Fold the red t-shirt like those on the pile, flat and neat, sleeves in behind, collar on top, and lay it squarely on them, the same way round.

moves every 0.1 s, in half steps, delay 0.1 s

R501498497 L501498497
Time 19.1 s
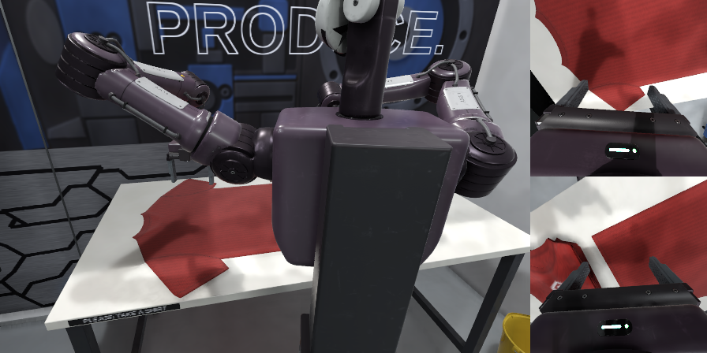C525 R542606457500600500401500511110e613521441 L441599453500600500599500489110e421510383

B500501505
B500502519
R501500497 B499504536
B499506550
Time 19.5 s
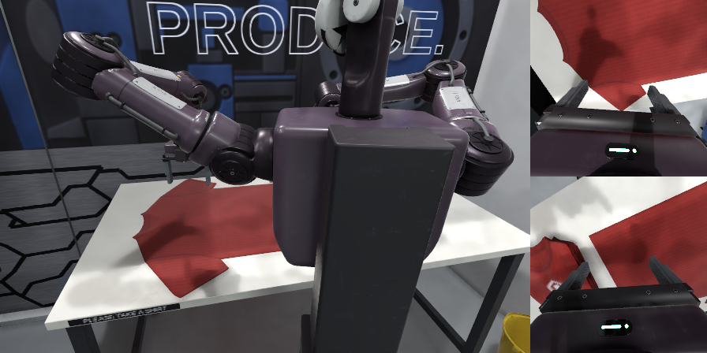C525 R538606457500600500400500507110e610521443 L437599449500600500600500493110e421510380

B498507560
B498508564
B498507561
B499506553
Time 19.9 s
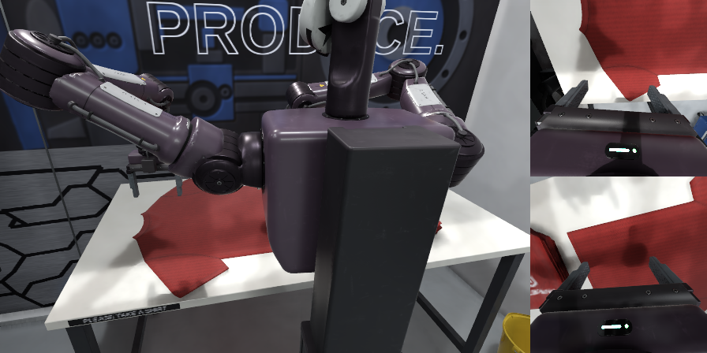C525 R517606455500600500401500489110e592521454 L419599429500600500599500511110e416510359

B499505541
B500503524
L504498500
hold
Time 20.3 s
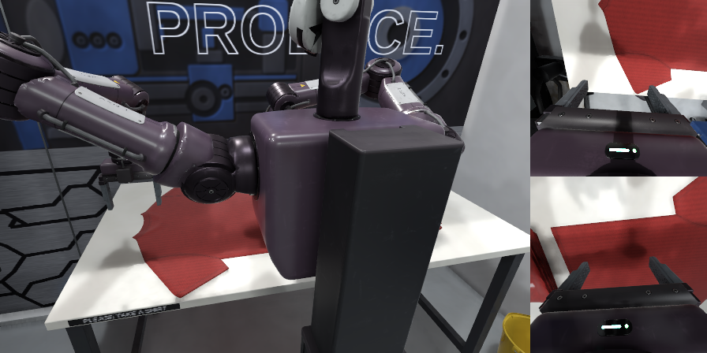C525 R506606452500600500402500478110e578521460 L411599415500600500598500522110e416510344

hold
hold
hold
hold
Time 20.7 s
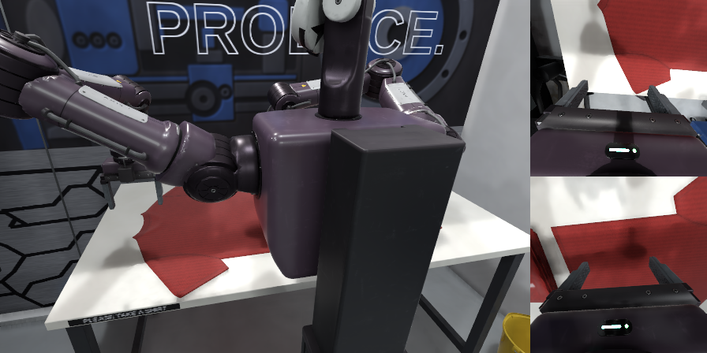C525 R507606452500600500402500479110e578521460 L412599416500600500598500521110e416510344

hold
hold
hold
L503500496
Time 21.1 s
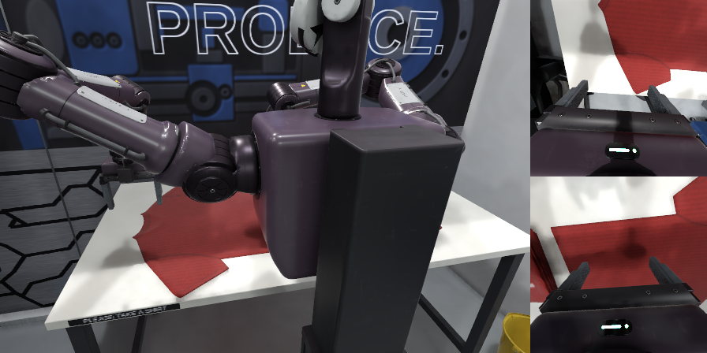C525 R506606452500600500402500479110e578521460 L412599416500600500598500521110e416510344

L501504493500504500500
L498508488500508500500e494512494
L495514482502510499500e492520486
L498520479503514501500e490526482
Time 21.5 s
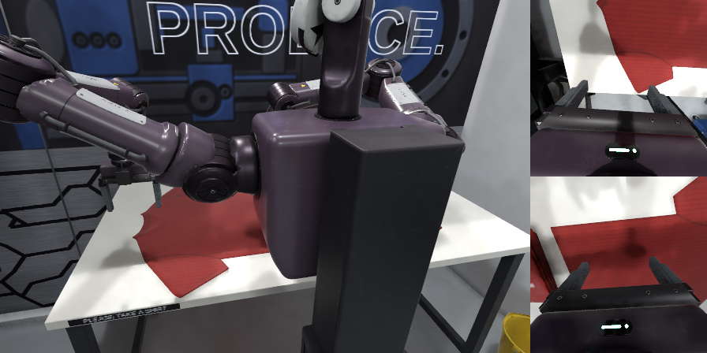C525 R506606452500600500402500479110e578521460 L411601415501600500598499517110e415511343

L500526475502520499500e490530481
L503534471500526500500e488536482
L507540471500530500500e487542480
L515544474501536497500e485548481
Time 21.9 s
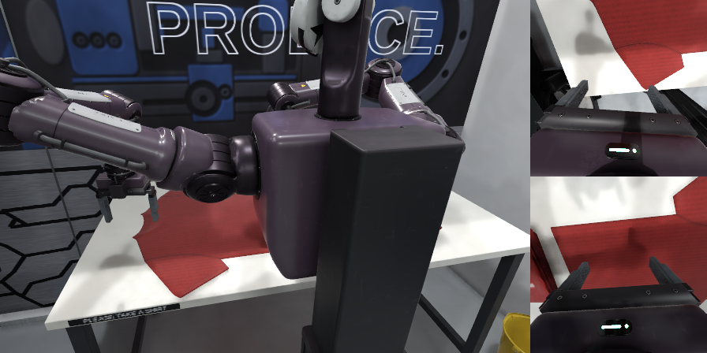C525 R506606452500600500402500479110e578521460 L411608409501600501600499501110e414517338

L521548475501540497500e482556484
L527548479502544499500e484558491
L534548484502550499500e484558495
L539548488501554497500e482556501
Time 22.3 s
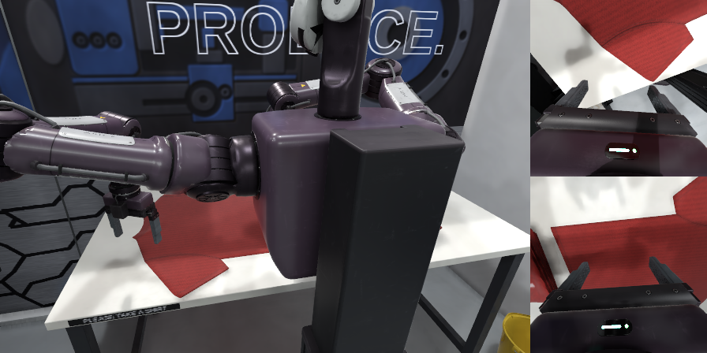C525 R506606452500600500402500479110e578521460 L415619404503600501595497469110e411528333

L541544492502556499500e485552506
L543538495501556502500e483552511
L542534498501556502500e484550516
L538528500501556502500e485540519
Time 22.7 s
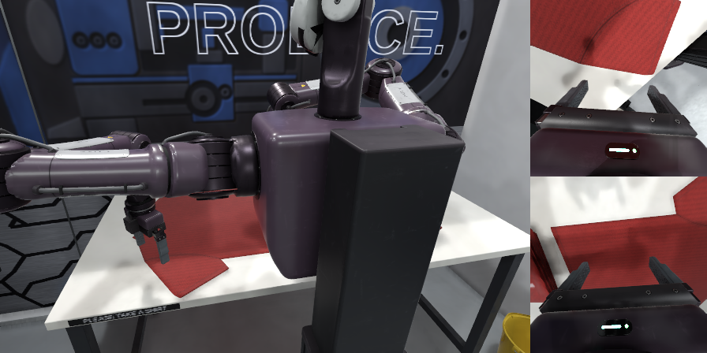C525 R506606452500600500402500479110e578521460 L424628403504600500573497432110e408540333

L537524501501552502500e486534521
L532520501502548504500e489530522
L526514502502544504500e490526519
L521510500502536504500e492518515
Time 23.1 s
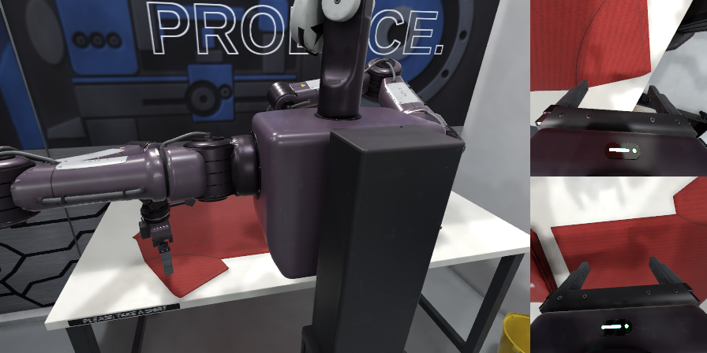C525 R506606452500600500402500479110e578521460 L431634404502600500541499409110e405548337

L516506500501528502500e494512515
L512504501501520502500e495508512
L508502498501510502500
L504498498501504502500
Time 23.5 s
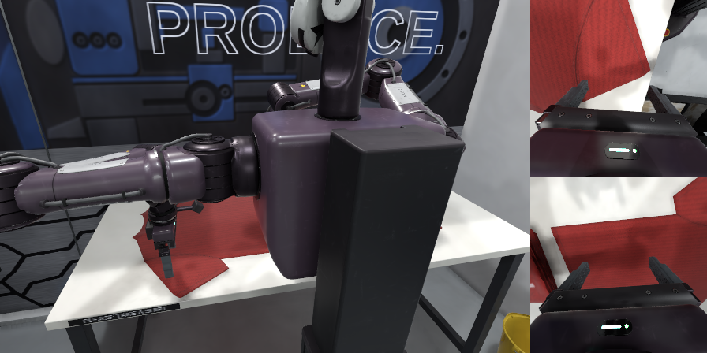C525 R506606452500600500402500479110e578521460 L434635404500600500523500403110e404551340

L502498499
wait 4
L504498498
L505496497
hold
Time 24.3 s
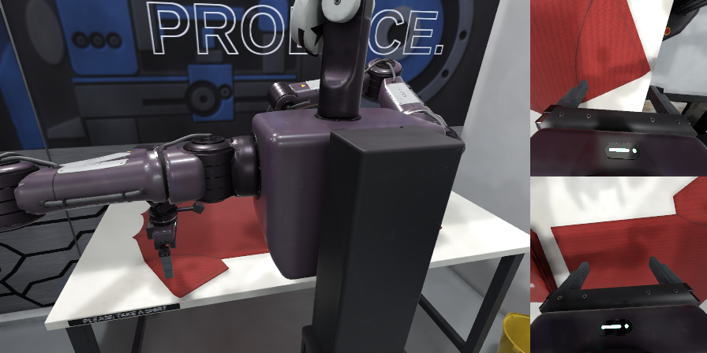C525 R506606452500600500402500479110e578521460 L434635404500600500522500402110e404551340

hold
hold
R512502498500506500494 L501502497500500500493
R524504498500512500486e517492498 L503504496500500500483
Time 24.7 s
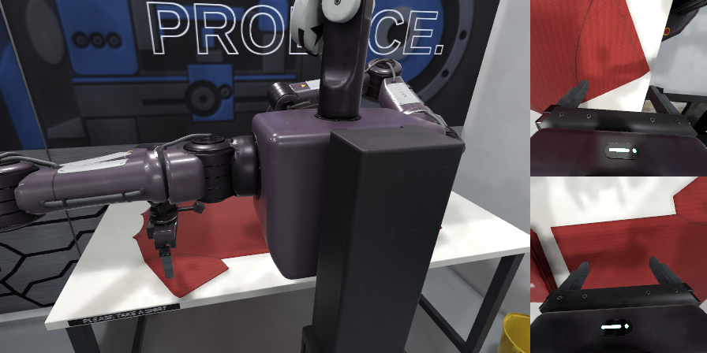C525 R507606452500600500402500479110e578521460 L434635404500600500522500402110e404551340

R531506499500518500500e524482494 L504506498
R533508498500520500478e523480492 L504506498500500500473
R534510500500520500500e525480491 L504506498
R537510501501522502480e527482490 L504508498500500500470
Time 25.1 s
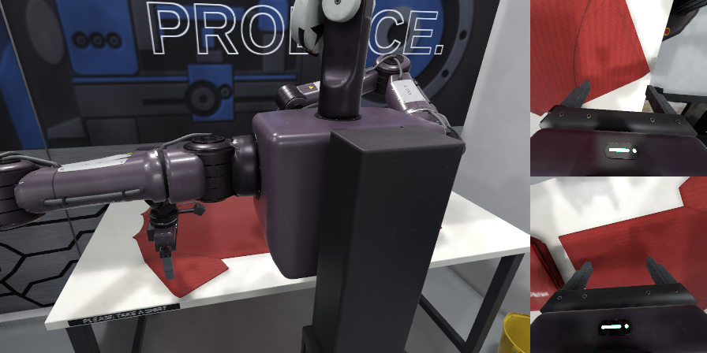C525 R513608452501600500400501493092e583518459 L434637404500600500522500402095e404551340

R538512500501524502500e529484491 L504508495
R540514499500524500491e527486490 L504508495500500500487
R543516500500526500500e529498495 L504508495
R543518500500528500492e532510501 L504508495500500500491
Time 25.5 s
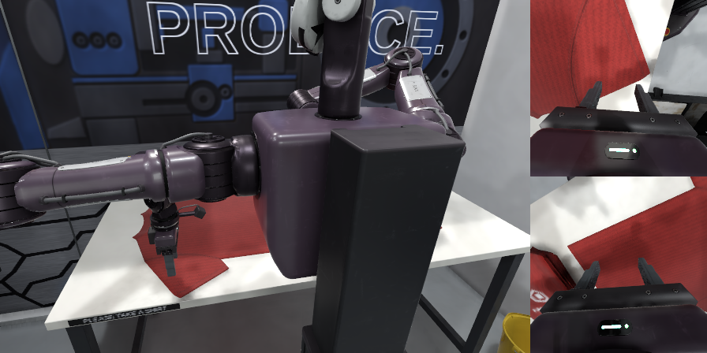C525 R521611453500600500401500511070e590515457 L435639403500600500522500402060e404551340

R543520500500528500500 L506508494
R541522500500530500492 L506508494500500500493
R541524500500530500500 L506508494
R543524500500530500494 L506508494500500500496
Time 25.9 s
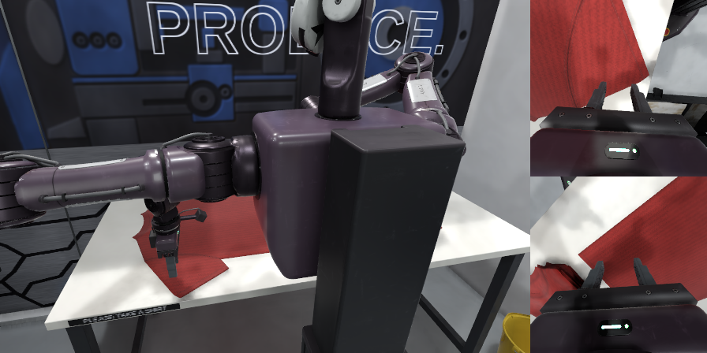C525 R530616453500600500406500533054e598517457 L436641402501600500522500402044e404551340

R541524500500532500500 L506508494
R540528499500532500495 L506508494
R538528500500530500500 L506506494
R537528501500530500500 L506506494
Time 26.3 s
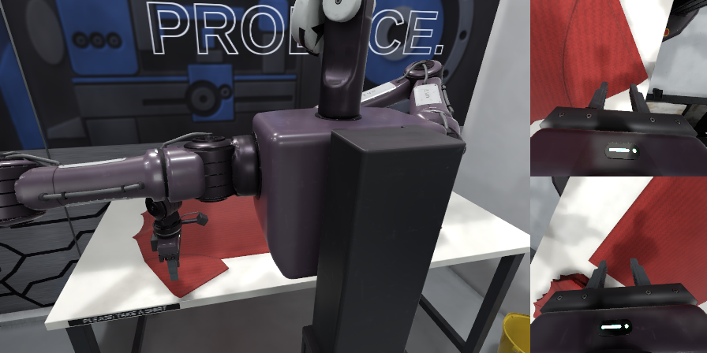C525 R539622453500600500416500554043e605522457 L437643402501600500522500402040e404551341

R534528500500532500500 L508506493
R534528500500532500497 L507506492
R534528500500530500500 L507504492
R531530499500530500500 L509504491
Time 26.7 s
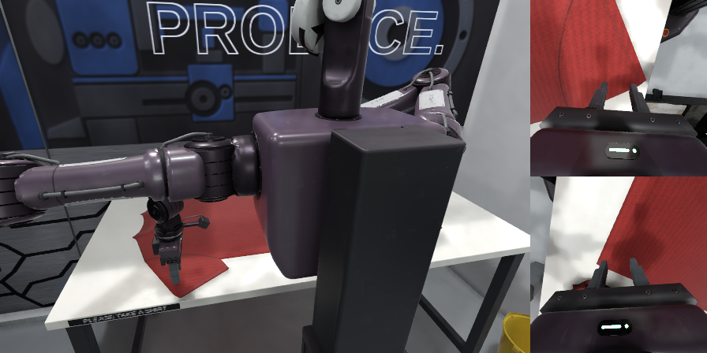C525 R546629454500600500432500573040e612527457 L438645400501600500522500402040e404550341

R530530500500528500500e519518497 L509504491
R528530501500528500500e516514496 L507504492
R523530501502528499500 L507504492
R522530499502526499500 L509504491
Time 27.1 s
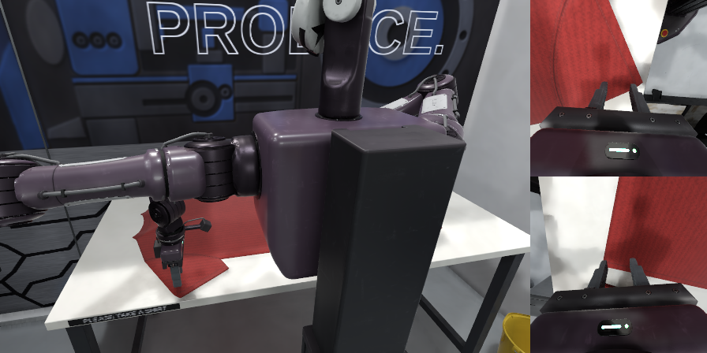C525 R552636454500600500449500586040e617531456 L439646399500600500522500402040e404550340

R521530500501524502500 L509502491
R519530501501522502500 L509502491
R518528499500520500500e513530500 L508502493
R515526499500520500500e517536498 L508502493
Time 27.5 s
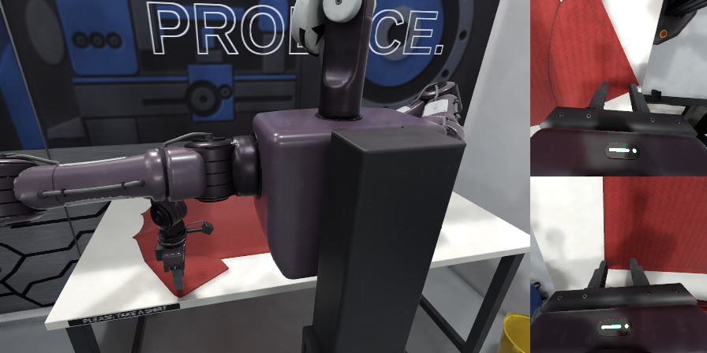C525 R556642454500600500466500594040e620536455 L441647397501600500522500402040e404550339

R513524500500518500500e512528498 L506502494
R511520499500514500500e506520499 L505500493
R506510499500508500500
R504502498
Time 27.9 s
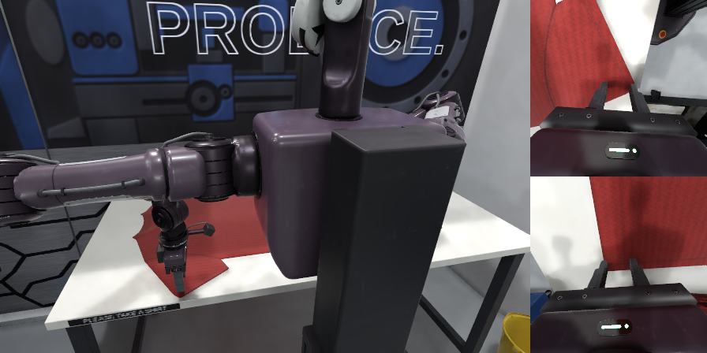C525 R558647454500600500478500597040e623542455 L442647396501600500522500402040e404550339

hold
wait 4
R503498496
hold
hold
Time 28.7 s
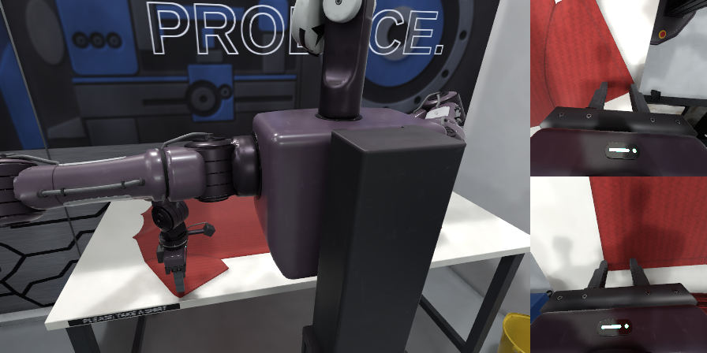C525 R558647454500600500478500598040e623542455 L442647396501600500522500402040e404550339

hold
R500500500 L502500499
R502504499
R502506499 L502502499
R502506499
R502506499
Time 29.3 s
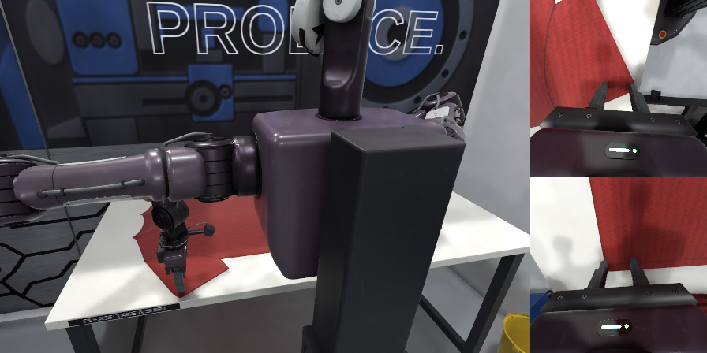C525 R558648454500600500478500598040e623543455 L442648396501600500522500402040e404550339

R502506499 L501500497
R502504499
R501504497 L501502497
R501506497
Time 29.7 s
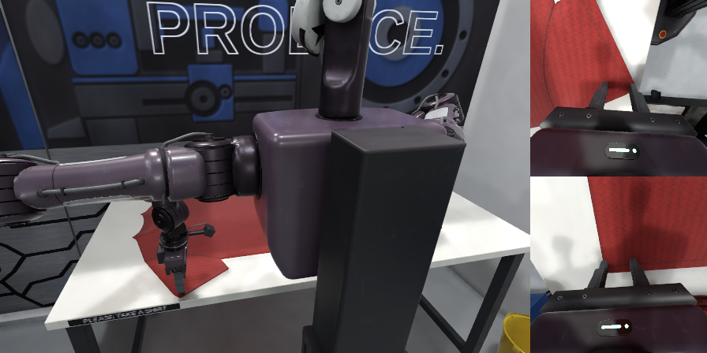C525 R559649454500600500478500597040e623544455 L442648396501600500522500402040e404550339

R502506499 L502500499
R502506499 L502500499
R501504497
R501504497 L502502499
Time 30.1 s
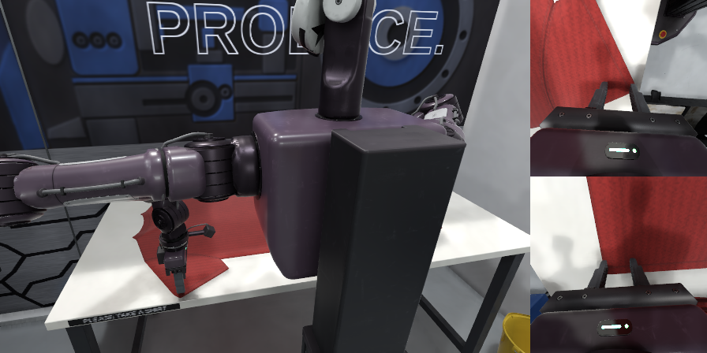C525 R558651454500600500478500597040e622544455 L442648396501600500522500402040e404550340

R502506499 L502502499
hold
L502500499
L502500499
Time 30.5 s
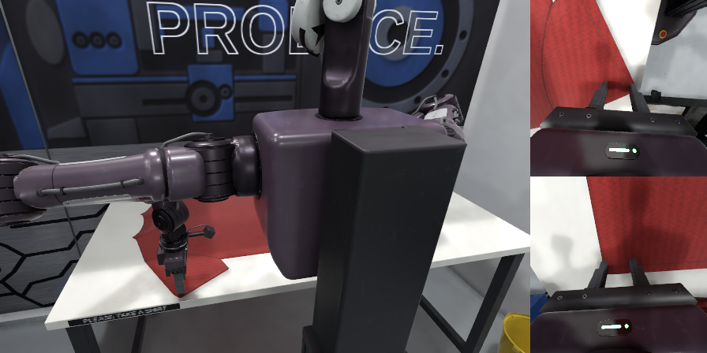C525 R558651454500600500478500598040e622544455 L442649396501600500522500402040e404550340

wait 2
L502500499
L502502499
L502502499
L502502499
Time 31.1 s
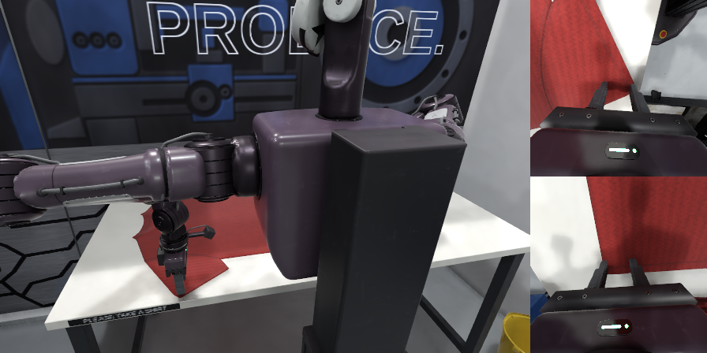C525 R558651454500600500478500598040e622544455 L442650396501600500522500402040e404550340

L502502499
L502504499
hold
L502502499
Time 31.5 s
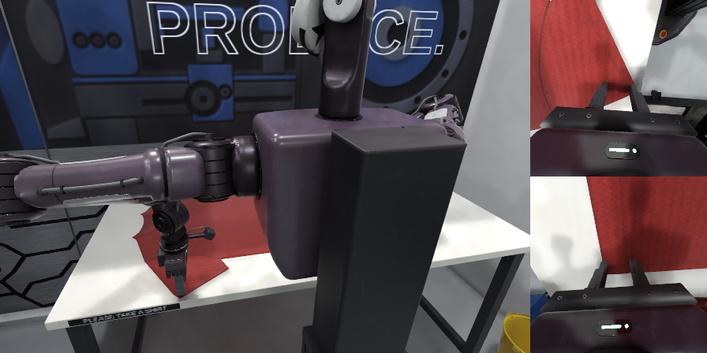C525 R558651454500600500478500598040e622544455 L442650396501600500522500402040e404550341

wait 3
L502502499
hold
hold
R502504499500500500496 L500502500500500500496
R501504502 L501502502
R499506503498500501492 L500500504500500500492
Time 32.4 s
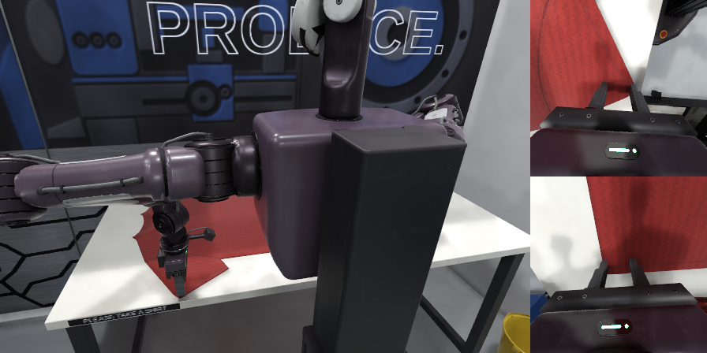C525 R558651454500600501478499597040e622544455 L442651396501600500522500402040e404550341

R500506504 L498502505
R500504504500502500490 L500502504501500502496
R501504502500502500496 L500502504
R501506502500500500494 L500502504500500500496
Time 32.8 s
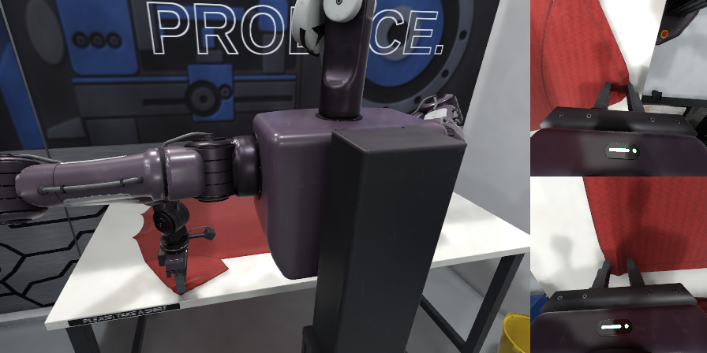C525 R558651455500600501478499598028e622544456 L442651397500600500522500402028e403550342

R502506504
R502504504497500499496 L500502504500500500496
R502504504 L498500505
R502506504500500500496 L500502504500500500496
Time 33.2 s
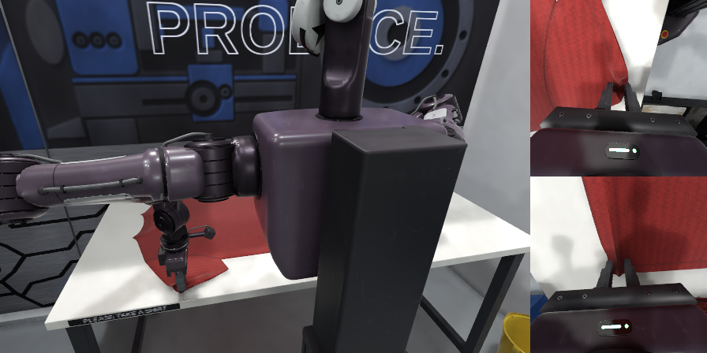C525 R558651456500600500478500598020e622544456 L441651398501600500522500402020e403551343

R502506504 L500502504
R502504504500500500496 L501502502500500500496
L500502504
R502504504500500500494 L500502504500500500494
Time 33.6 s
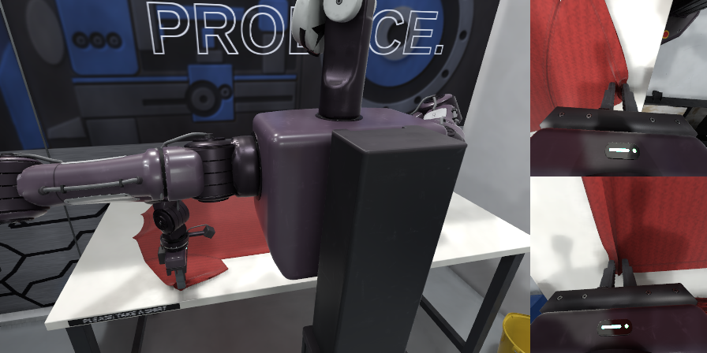C525 R558651457500600500478500598012e622544456 L441651399501600500522500402013e402551344

R501504506500500500494 L500502504501500502494
R500504504 L500502504
L501502502
R503506501
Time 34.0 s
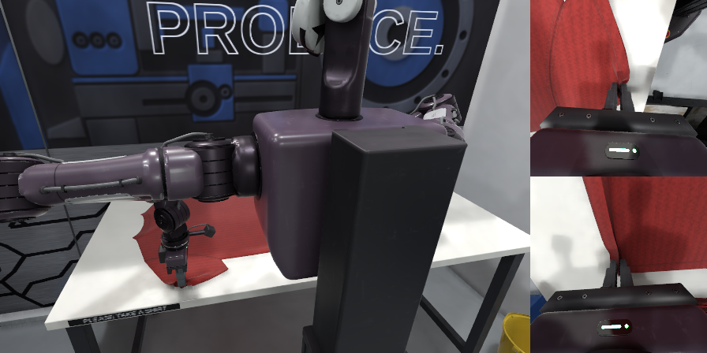C525 R557651458500600500478500598005e621544456 L441651400500600500522500402005e402551345

R503506501500500500490
hold
hold
R503504501
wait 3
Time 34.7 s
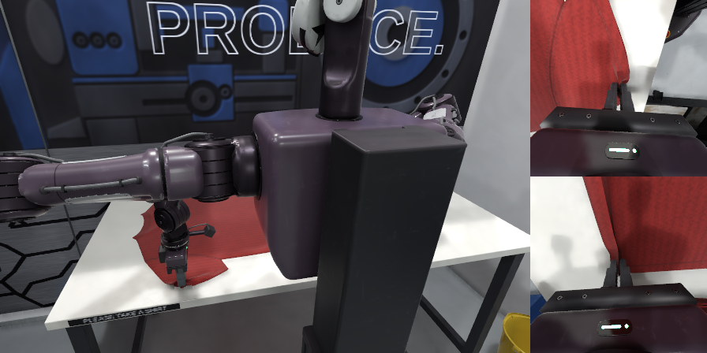C525 R557651458500600500478500598004e621544456 L441651400500600500522500402005e402551345

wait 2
Le497494511
Le496490514
Le497486515
hold
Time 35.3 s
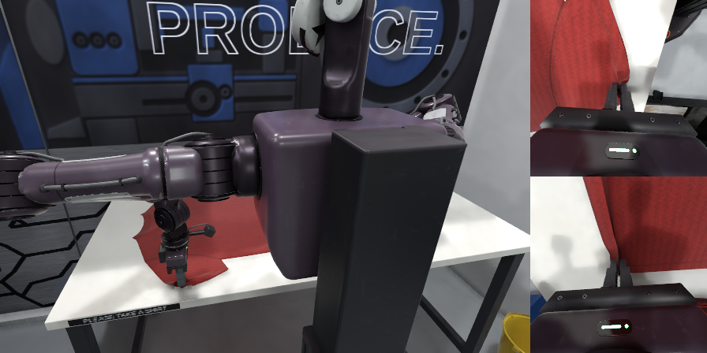C525 R557651458500600500478500598004e621544456 L441651400500600500522500402005e402551345

hold
Le498492513
Le497488515
Le497488515
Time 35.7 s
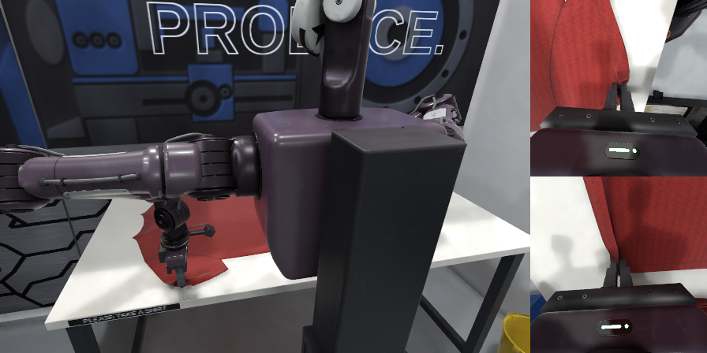C525 R557651458500600500478500598004e621544456 L441651400500600500522500402005e402549347

Le497488515
Le497488515
Le497488515
Le496490514
Le497488515
Le497488515
Le497488515
Le497488515
Le497488515
Le497488515
Le497488515
Le497488515
Le497488515
Le497488515
L502498499497500499500
R502500499497502499500 L502490499
R502496499496502500500 L502480499497500499500
R502494499496500500500 L501472502496500500500
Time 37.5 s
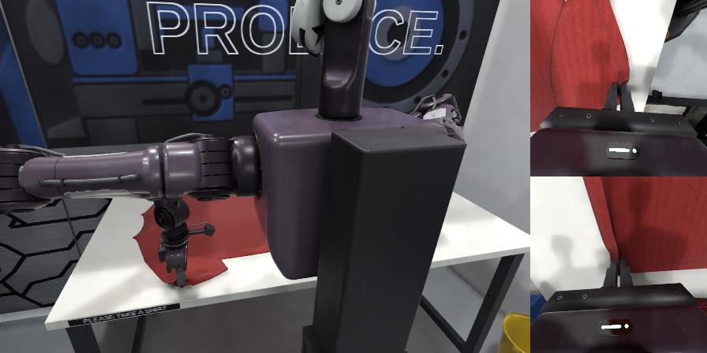C525 R557651458500600499478501598004e621544456 L441650400500600499522499402005e402549347

R502492499495500498500 L501470502496500500500
R503490501495500498500 L500470504495500498500
R503490501495500498500 L499468507495500498500
R501488502495500498500 L499466510493500499500
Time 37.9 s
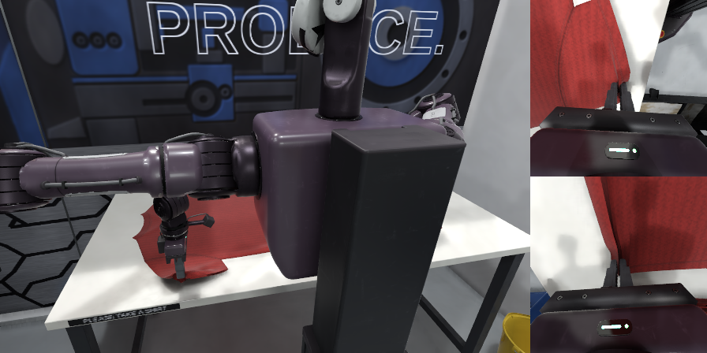C525 R557649459501600496479504598004e621543456 L441644401501600495522495403005e401549348

R500488504493500499500 L498464513493500499500
R500488504493500499500 L498464517493500499500
R500488504492500498500 L498464522493500499500
R499488507492500498500 L496462522492500498500
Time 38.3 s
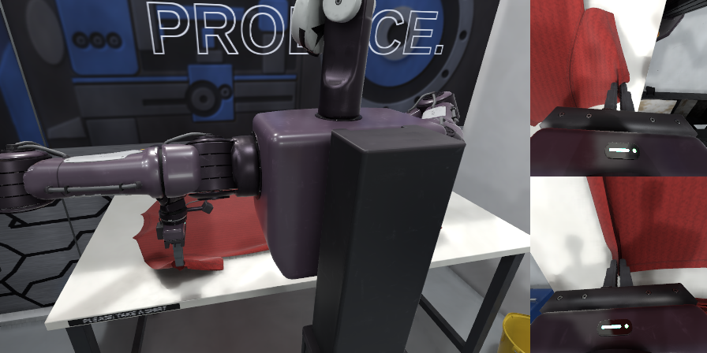C525 R557647460502600491479509597004e620542456 L440636404502600491522491403005e401550351

R499490507493500499500 L495464528490500499500
R499492507493500499500 L493466533488500502500
R499490510492500498500 L493464538486502503500
R499490512492500498500e484492509 L493462542482502505500e497430604
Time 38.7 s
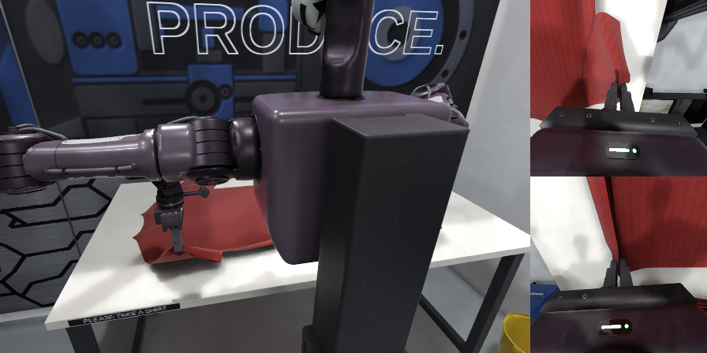C525 R557644462503599485479516597004e616537459 L438629410506599488522487403005e400544356

R500492513493500499500e494510501 L485464552481502506500e503430610
R500490513493500499500e497518499 L468446563480500509500e511418608
R499486514492500498500e491514500 L450418572481498510500e522388604
R499488514492500498500e488516502 L442408577482496512500e534376597
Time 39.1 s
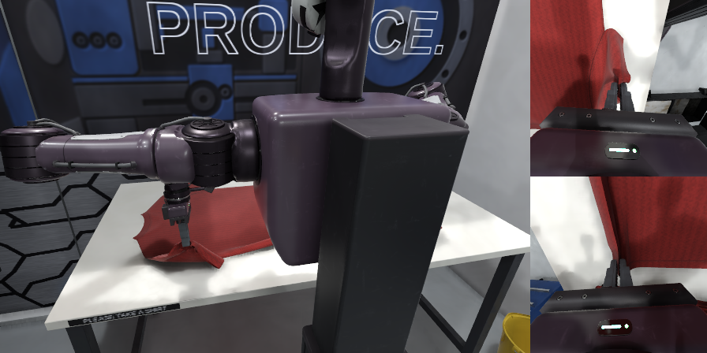C525 R556643465504598479479521595004e614537460 L442630417510598483518482403005e399544368

R499490514492500498500e486514503 L441406580483492511500e547372591
R499492514492500498500 L451418577486492508500e548390581
R499494514492500498500 L475454563490496503500e538440570
R498494513493500499500 L488488550493500499500e529478566
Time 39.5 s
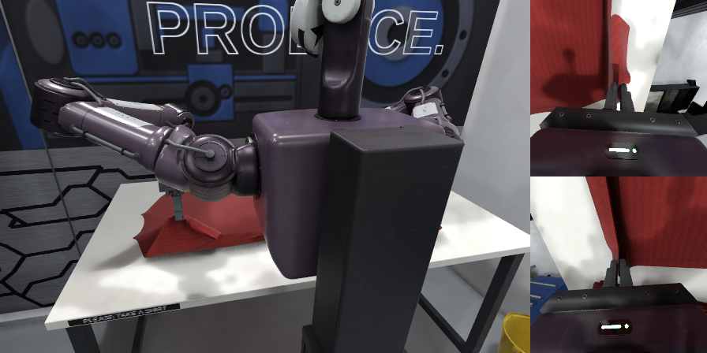C525 R555641468506596473480528594004e612540460 L434617431506596473521472406005e405526384

R498496513493500499500 L489494547495502498500e529488562
R498496513493500499500 L491494546495502498500e531490561
R498498513493500499500 L492494545495500498500e532492560
R499498512495500498500 L493496542495500498500e533496557
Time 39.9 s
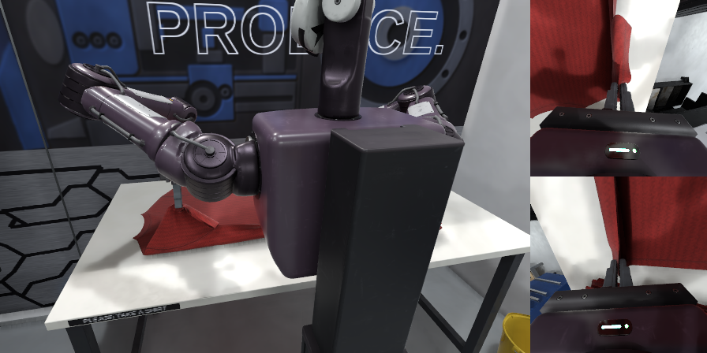C525 R554640472507594468480533592004e608539462 L431615442507594467520467408005e412522397

R499498512495500498500e472492506 L493500538496500500500e536498553
R499498510495500498500e469488505 L493500533496500500500e535500552
R499498507495500498500e472492506 L494500531496500500500e559470550
R499498507 L496502527497500499500e545488546
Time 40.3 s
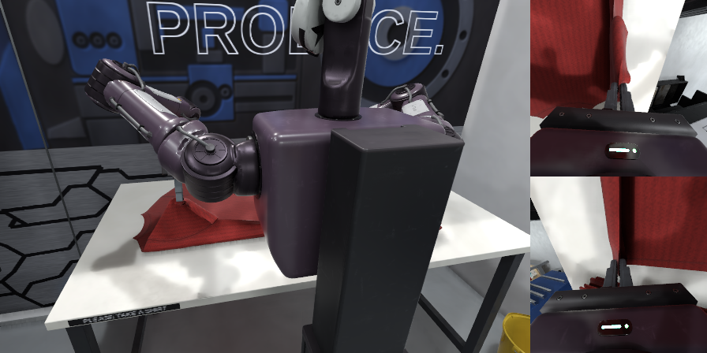C525 R554639475508593463480537591004e602538463 L429614452508593463520462410005e418521408

R501500506497500499500 L497498520e514520531
Le501522518
L499500498500500500500
hold
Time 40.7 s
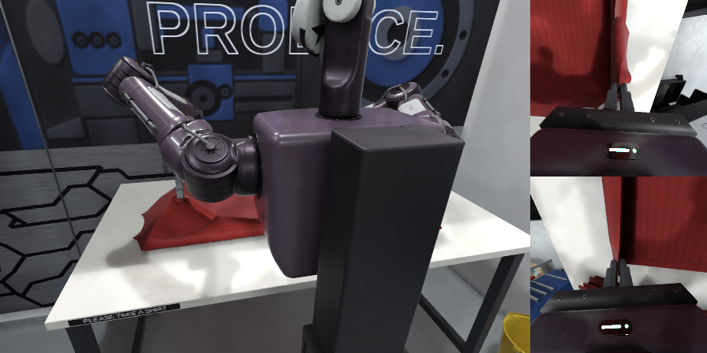C525 R554639476508592461481540590004e600537463 L428615456509592462520461410005e423521413

hold
hold
hold
hold
